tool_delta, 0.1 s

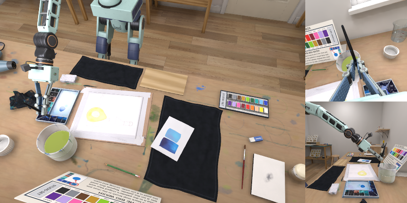R -468 728 439, -12 62 -78, -99 1 16, 8. Base. Camera 936, -1 84 55, 100 2 0

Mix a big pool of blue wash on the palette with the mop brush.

R535478527500501500492 B500500500
